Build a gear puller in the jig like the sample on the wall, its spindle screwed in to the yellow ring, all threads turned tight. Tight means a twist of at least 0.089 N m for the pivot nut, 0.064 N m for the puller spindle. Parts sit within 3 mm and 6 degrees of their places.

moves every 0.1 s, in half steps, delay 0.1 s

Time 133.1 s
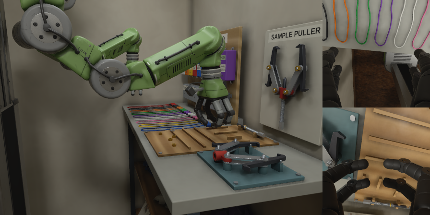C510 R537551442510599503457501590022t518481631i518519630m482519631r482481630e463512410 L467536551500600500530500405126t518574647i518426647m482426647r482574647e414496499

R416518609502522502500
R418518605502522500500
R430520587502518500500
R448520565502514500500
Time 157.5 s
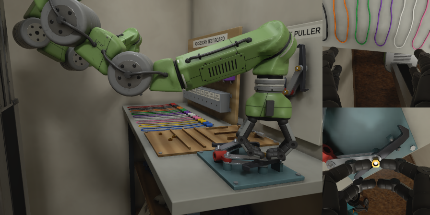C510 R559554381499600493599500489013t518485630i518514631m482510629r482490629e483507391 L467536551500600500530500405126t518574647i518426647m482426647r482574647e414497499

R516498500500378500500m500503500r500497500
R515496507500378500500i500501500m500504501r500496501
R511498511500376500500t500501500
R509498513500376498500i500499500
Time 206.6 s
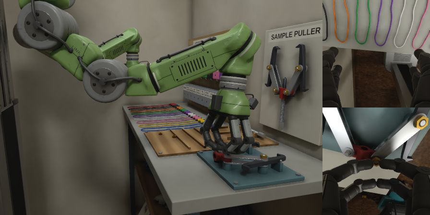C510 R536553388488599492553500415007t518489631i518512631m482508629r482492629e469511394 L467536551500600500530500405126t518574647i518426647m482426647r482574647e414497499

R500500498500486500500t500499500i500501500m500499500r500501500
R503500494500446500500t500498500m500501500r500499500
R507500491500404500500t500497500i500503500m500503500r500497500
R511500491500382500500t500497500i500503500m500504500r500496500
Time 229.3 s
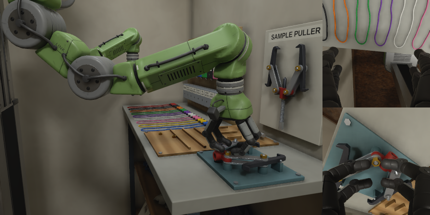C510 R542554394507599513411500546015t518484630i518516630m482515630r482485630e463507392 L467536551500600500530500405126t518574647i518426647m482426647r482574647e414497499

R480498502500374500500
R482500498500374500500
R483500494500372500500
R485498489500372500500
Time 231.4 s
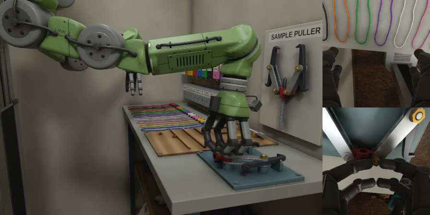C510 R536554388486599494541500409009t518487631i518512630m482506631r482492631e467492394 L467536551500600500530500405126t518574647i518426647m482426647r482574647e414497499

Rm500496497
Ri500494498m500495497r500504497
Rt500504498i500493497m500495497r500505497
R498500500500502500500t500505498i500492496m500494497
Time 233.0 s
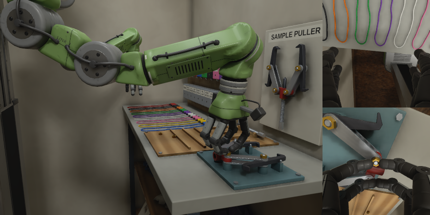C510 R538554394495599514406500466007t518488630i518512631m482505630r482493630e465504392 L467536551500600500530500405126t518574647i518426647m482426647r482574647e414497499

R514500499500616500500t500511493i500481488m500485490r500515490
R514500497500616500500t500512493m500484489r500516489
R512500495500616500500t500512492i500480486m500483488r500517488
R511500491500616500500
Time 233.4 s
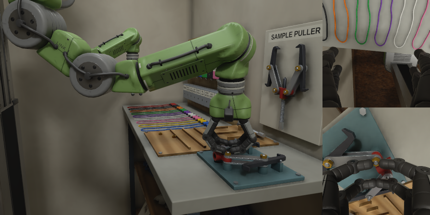C510 R542554394507599513411500546007t518488631i518512631m482505630r482493630e462509393 L467536551500600500530500405126t518574647i518426647m482426647r482574647e414497499

R509500487500618500500t500514491i500479485m500482487r500518487
R507500485500618500500
R503500486500614500500i500477484m500481486r500519486
R501500488500598500500t500515490i500477483m500480485r500520485
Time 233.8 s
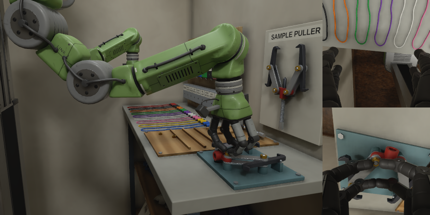C510 R544554391514599503474500597007t518488631i518512631m482505629r482493630e460512394 L467536551500600500530500405126t518574647i518426647m482426647r482574647e414497499

R499500488500582500500
R497500490500574500500t500516489i500476482m500480485r500521485
R495500490500566500500i500475481m500479484r500521484
R497500494500542498500
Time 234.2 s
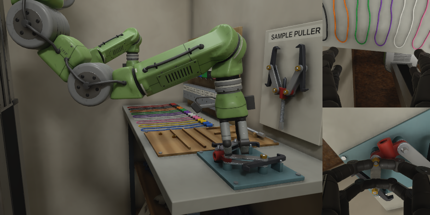C510 R544554388514599495531501595007t518488631i518512631m482504629r482494629e461513394 L467536551500600500530500405126t518574647i518426647m482426647r482574647e414497499

R498500498500518498500t501517488i500473480m500478483r500523483
Rt501518487i500473479m500478482r500523482
Ri500472478m500477481r500524481
R498500500502502500500
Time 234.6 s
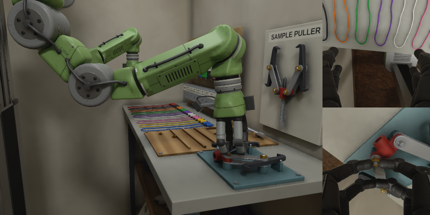C510 R544554388514599493543501590007t518488631i518512631m482504629r482494629e461513394 L467536551500600500530500405126t518574647i518426647m482426647r482574647e415497499

R498500498502512500500t500519486i500472477m500476480r500525480
R496500496500522500500
R496500496500528500500
R496500496500528500500i500471476
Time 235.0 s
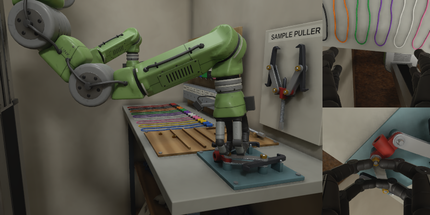C510 R544554387513599492552500586007t518488631i518512631m482504629r482494629e461513394 L467536551500600500530500405126t518574647i518426647m482426647r482574647e414497499

R496500498500518500500
hold
hold
Rt500515490i500477483m500480486r500520486
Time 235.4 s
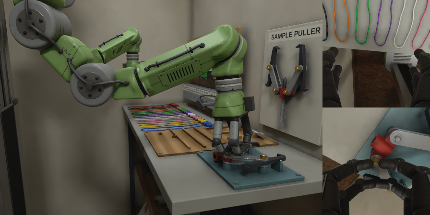C510 R543554387511599491560500580007t518488631i518512631m482504629r482494629e462513395 L467536551500600500530500405126t518574647i518426647m482426647r482574647e414497499

R498498500t500505497i500491495m500492496r500508496
Rt500499500i500500501m500499500r500501500
Rt500498500i500501500m500501500r500499500
R498498498t500498500i500503500m500502499r500499499
R498494500t500497500i500504500m500502499r500498499
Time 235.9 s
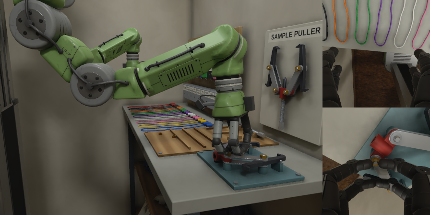C510 R543554387511599491560500580008t518487631i518512631m482506630r482492630e462513395 L467536551500600500530500405126t518574647i518426647m482426647r482574647e414497499

R493476509500490500500t500495500i500506500m500509500r500492500
R486462519498476502500m500510501r500491501
R472474543497448506500m500509501
R460494566495424511500i500501499r500496500
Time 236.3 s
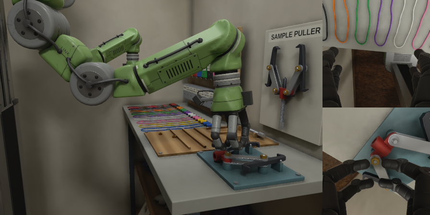C510 R542549390512599491551502586019t518482631i518517631m482514630r482485630e460512396 L467536551500600500530500405126t518574647i518426647m482426647r482574647e414497499

R453506577495412513500r500498500
R453508579497410512500
R453508577497410512500
R451508577497408512500
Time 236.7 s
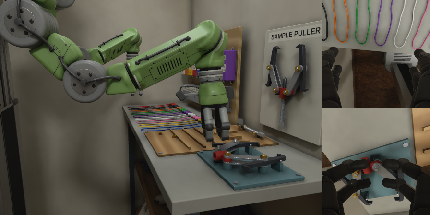C510 R532551406508600494491507599020t518481631i518518630m482518631r482482630e454511399 L467536551500600500530500405126t518574647i518426647m482426647r482574647e414497499

R451508577499408510500
R451510577501408510500
R453508577503410508500
R453508577503410508500
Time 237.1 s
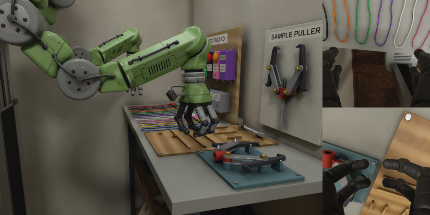C510 R522552422504600496432506573020t518481631i518518630m482518631r482482630e449510401 L467536551500600500530500405126t518574647i518426647m482426647r482574647e415497499

R453508577503408508500
R453508577503408508500
R453508577505408508500
R451508575507410505500
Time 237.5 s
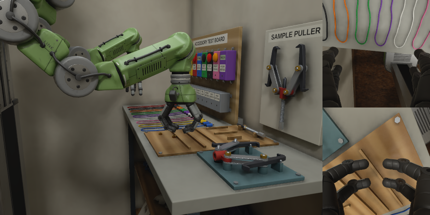C510 R513554438500600498401500516020t518481631i518518630m482518631r482482630e447508403 L467536551500600500530500405126t518574647i518426647m482426647r482574647e415497499

R451508575509410505500
R453508575509410505500
R453508577508408503500
R455508575508412503500
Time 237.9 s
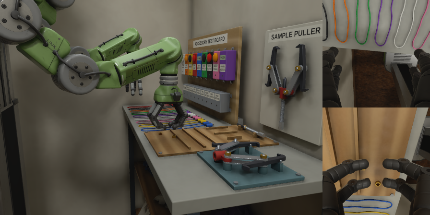C510 R503556454496600502412497453020t518481631i518518630m482518631r482482630e447507406 L467536551500600500530500405126t518574647i518426647m482426647r482574647e415497499

R462512562508426503500
R472514547508446501500
R484510524506470499500
hold
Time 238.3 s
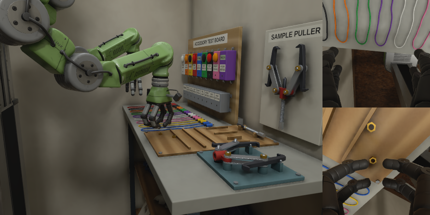C510 R496559467493600503444499417020t518481631i518518630m482518631r482482630e447507409 L467536551500600500530500405126t518574647i518426647m482426647r482574647e415497499

hold
hold
hold
hold
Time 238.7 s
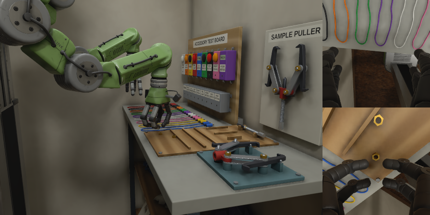C510 R496559467494600504446500416020t518482631i518518630m482518631r482482630e447507409 L467536551500600500530500405126t518574647i518426647m482426647r482574647e415497499

R500500496
hold
hold
Re502488502
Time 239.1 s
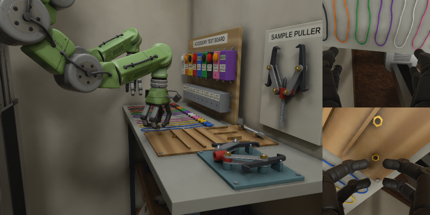C510 R496559467494600504445500416020t518482631i518518630m482518631r482482630e447507409 L467536551500600500530500405126t518574647i518426647m482426647r482574647e415497499

hold
R498500498
R498508500
R498518502
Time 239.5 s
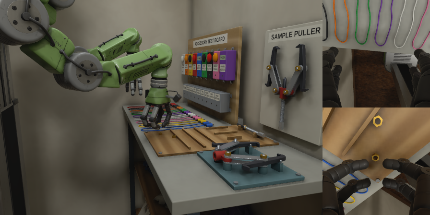C510 R496560467494600504445500416020t518481631i518518630m482518631r482482630e447507409 L467536551500600500530500405126t518574647i518426647m482426647r482574647e415497499

R498524500
R498522500
R500518498
R500514498
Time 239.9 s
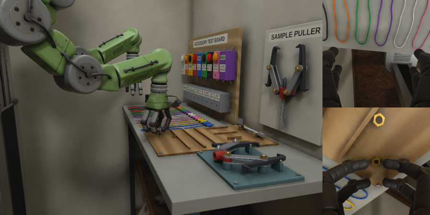C510 R496565467494600504445500416020t518482631i518518630m482518631r482482630e447508409 L467536551500600500530500405126t518574647i518426647m482426647r482574647e415497499

hold
R498502498
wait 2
Rt500505500i500495500m500495500r500505500
hold
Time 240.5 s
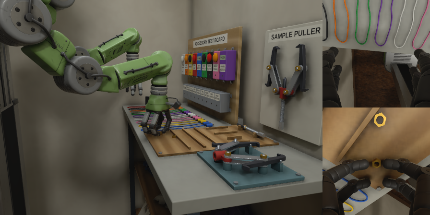C510 R496565467494600504445500416019t518482630i518518630m482518631r482482630e447508409 L467536551500600500530500405126t518574647i518426647m482426647r482574647e415497499

Rt500505500m500495500r500505500
Ri500496500m500495500r500505500
Rt500498500i500500501m500495500r500505500
Rm500495500r500505500
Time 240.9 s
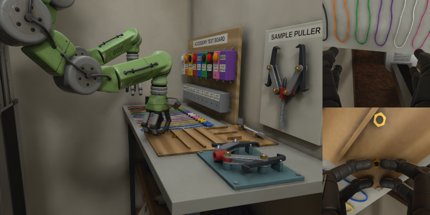C510 R496565467494600504445500416010t518487630i518513630m482511631r482489631e447508409 L467536551500600500530500405126t518574647i518426647m482426647r482574647e415497499

Ri500501500m500495500r500505500
Rt500500501i500500501m500497500r500502500
Rt500503500i500496499m500497498r500503498
Rt500505499i500494498m500496497r500505497
R500496498m500496497
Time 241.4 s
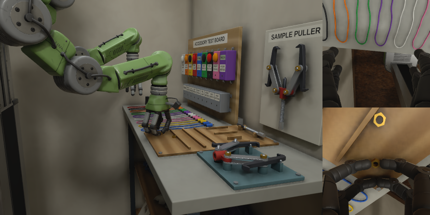C510 R496565467494600504445500416009t518487630i518512630m482506630r482494630e447508409 L467536551500600500530500405126t518574647i518426647m482426647r482574647e415497499

R498488498i500494498m500496498
R507480489500496502500m500495498
R522474474500486500500t500504499r500505498
R545474451500474500500t500504498
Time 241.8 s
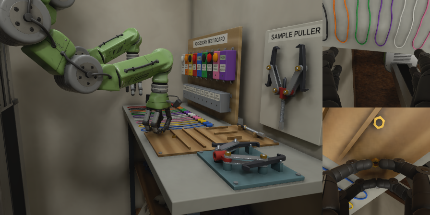C510 R498562465493600504449500414007t518488631i518511630m482506630r482494630e447507408 L467536551500600500530500405126t518574647i518426647m482426647r482574647e415497499

R565474429500460498500
R580474414500452498500
R585476407500450498500
R585476407498448500500
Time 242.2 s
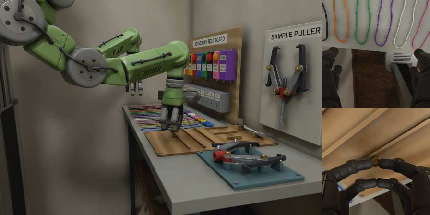C510 R513557449493600502478501403007t518488631i518511631m482506630r482494630e453503407 L467536551500600500530500405126t518574647i518426647m482426647r482574647e415497499

R584474409498448498500
R586474409498448498500
R586474409500448498500
R586474409500448500500
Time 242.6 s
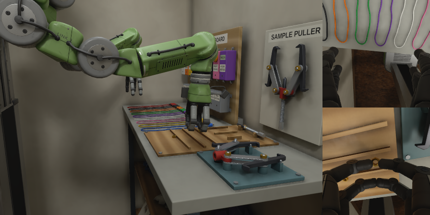C510 R531552430492600499514500401007t518488631i518511631m482506630r482494630e463496405 L467536551500600500530500405126t518574647i518426647m482426647r482574647e414497499

R584476409498448500500
R573486423498454500500
R554506440500466498500
R533516463500478498500
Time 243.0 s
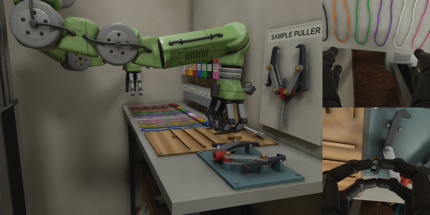C510 R546550414492600497544501410007t518488631i518511631m482506630r482494630e475490403 L467536551500600500530500405126t518574647i518426647m482426647r482574647e414497499

hold
hold
hold
R498498500
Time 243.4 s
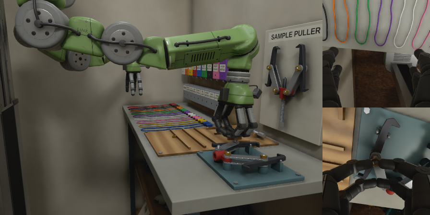C510 R548552412493600496548500412007t518488631i518511631m482506630r482494630e476490402 L467536551500600500530500405126t518574647i518426647m482426647r482574647e414497499

R498502498502500496500
R498510498507500487500
R496512498507502487500
R496508498503502492500
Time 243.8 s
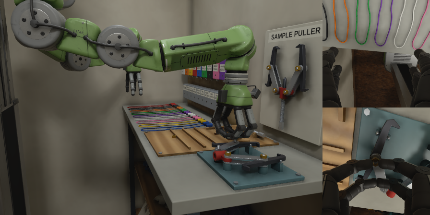C510 R548553412499600499548500412007t518488631i518511631m482506630r482494630e472493401 L467536551500600500530500405126t518574647i518426647m482426647r482574647e414497499

R496504500502508498500r500504498
R496504502500518500500t500502499i500496498m500497499r500503499
R495502507500548500500m500497498r500503498
R493502513500586500500t500503499i500495498m500496498
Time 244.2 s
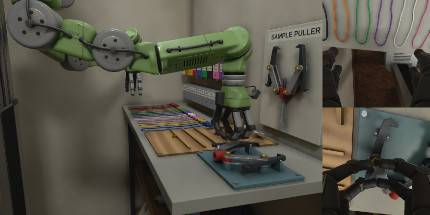C510 R548553413500600500533500406007t518488630i518511631m482506631r482494631e472494401 L467536551500600500530500405126t518574647i518426647m482426647r482574647e414497499

R496502517500614500500i500495497r500504497
R500502518500624502500t500504498i500494497m500495497r500505497
R504502516500626502500
R508502515500626500500
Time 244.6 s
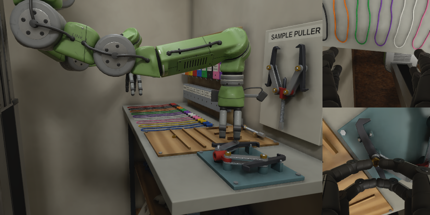C510 R548554417500600500452500412007t518488630i518511631m482506630r482494630e473497402 L467536551500600500530500405126t518574647i518426647m482426647r482574647e414497499

R509502513500624500500
R513502511500624500500
R515502507500626500500
R516502502500626502500
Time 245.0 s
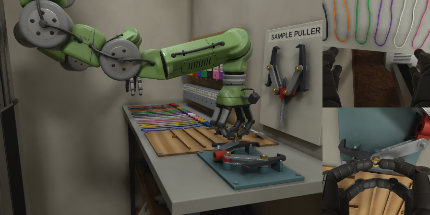C510 R551554419500600500402500481007t518488630i518511631m482506630r482494630e476500404 L467536551500600500530500405126t518574647i518426647m482426647r482574647e414497499

R516502498500624502500
R516502494500624500500
R515502488500624500500
R513502485500626500500
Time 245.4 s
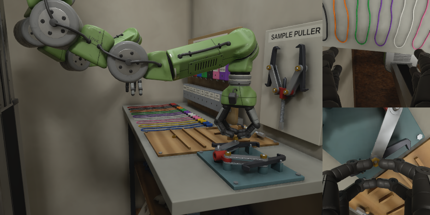C510 R555554418500600500423500564007t518488630i518511631m482506630r482494630e480501404 L467536551500600500530500405126t518574647i518426647m482426647r482574647e414497499

R508502483500626500500
R506502481500624498500
R502502480500624500500
R498502480500624500500
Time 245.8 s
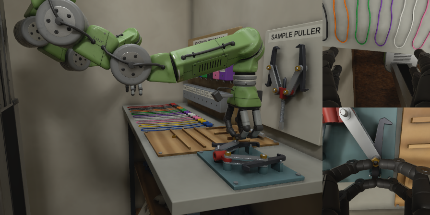C510 R556554415500600500500500600007t518488630i518511631m482506630r482494630e481503403 L467536551500600500530500405126t518574647i518426647m482426647r482574647e414497499

R494502480500626500500
R488502481500624500500
R484502483500624500500
R483502488500624500500
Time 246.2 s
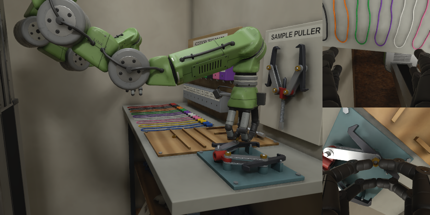C510 R555554411500600500577500563007t518488630i518511631m482506630r482494630e480505401 L467536551500600500530500405126t518574647i518426647m482426647r482574647e414497499

R481502490500626500500
R479502494500626500500
R478502498498624500500
R478502504498624502500
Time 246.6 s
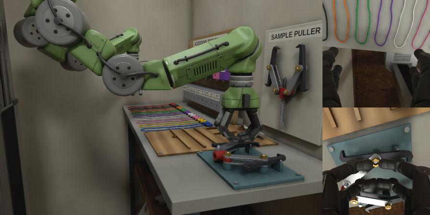C510 R551554410501600500598499480007t518488630i518511631m482506630r482494630e476509401 L467536551500600500530500405126t518574647i518426647m482426647r482574647e414497499

R484502504500598500500
R490502501500552500500
hold
R498502498
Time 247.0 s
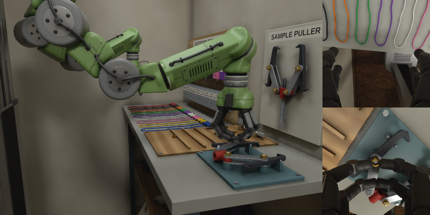C510 R549554411501600500579500439007t518488630i518511631m482506630r482494630e475510401 L467536551500600500530500405126t518574647i518426647m482426647r482574647e414497499

hold
Rt500502500i500497499m500497499r500503499
R498502498500496500500t500500501i500499500m500499500r500501500
R502502496498468500500t500499500i500501500m500501500r500499500
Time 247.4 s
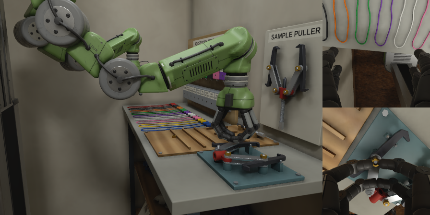C510 R549554411501600500580500440007t518488631i518511631m482506631r482494631e475510401 L467536551500600500530500405126t518574647i518426647m482426647r482574647e414497499

R507502493498424502500t500498500i500502500m500502500r500498500
R514502495498390502500t500497500i500503500m500502499r500498499
R518500496498378500500t500497500i500503500m500503499r500497499
R516498500498378498500t500496500i500504500m500503500r500497500
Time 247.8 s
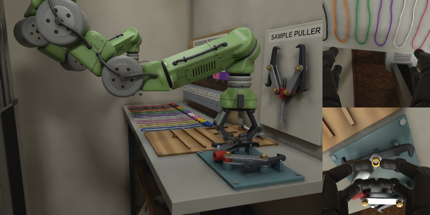C510 R552554410500600499600500502013t518485631i518514631m482509630r482491630e477508401 L467536551500600500530500405126t518574647i518426647m482426647r482574647e414497499

R517496504498378498500t500499500m500503500r500497500
R513496509498376498500t500501500i500501500m500505500r500495500
R511496513498378498500i500499500
R507500513498378498500
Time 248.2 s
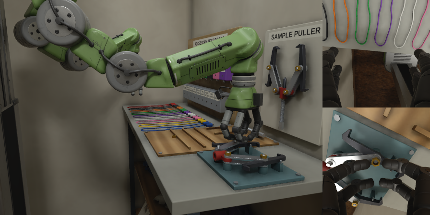C510 R555554412502600498563500578016t518484631i518517631m482514630r482487630e479506402 L467536551500600500530500405126t518574647i518426647m482426647r482574647e414497499

R506498516500378496500m500502501r500498501
R502498516500378496500
R498498518500378498500
R494498517502376498500
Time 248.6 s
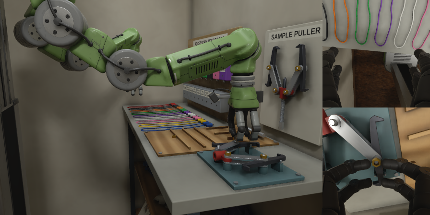C510 R556554415504600501481500598015t518485631i518516631m482515631r482485631e478505402 L467536551500600500530500405126t518574647i518426647m482426647r482574647e414497499

R489498515502376498500
R485498512502378498500
R485498510502378498500
R483498508502378500500
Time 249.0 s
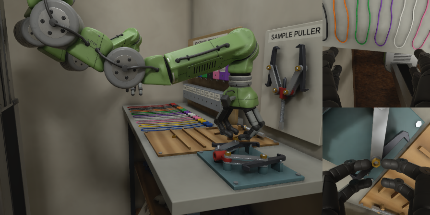C510 R554554418503600505412500548015t518485631i518516631m482515631r482485631e477503402 L467536551500600500530500405126t518574647i518426647m482426647r482574647e414497499

R482498504502378500500
R480498500502378500500
R479500494500378500500
R483498492500378500500
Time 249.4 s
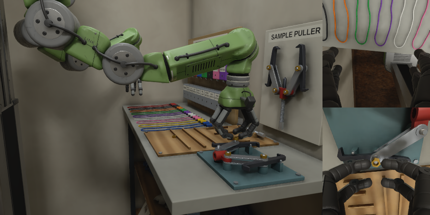C510 R550554419497600506407500465015t518485631i518516631m482515631r482485631e476501402 L467536551500600500530500405126t518574647i518426647m482426647r482574647e414497499

R485500489500378500500
R487498487502378500500
R488500483500378500500
R492498485500402500500
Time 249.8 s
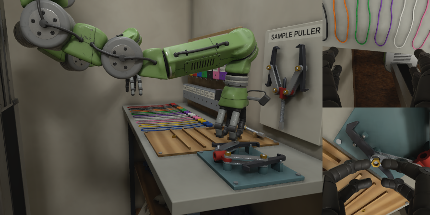C510 R548554416493600502467500406015t518485631i518516631m482515631r482485631e476497402 L467536551500600500530500405126t518574647i518426647m482426647r482574647e414497499

R495498492500448500500
hold
hold
hold
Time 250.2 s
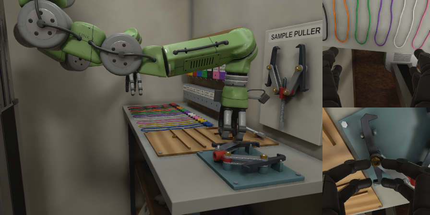C510 R547554415493600500489500401015t518485631i518516631m482515631r482485631e476496402 L467536551500600500530500405126t518574647i518426647m482426647r482574647e414497499

hold
hold
R498498500
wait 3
R498498500500502500500t500505500i500495500m500495500r500505500
R498498500500506500500
R498500500500512500500t500500499i500499499m500499499r500501499
R498500502500524500500t500502498i500495497m500495497r500505497
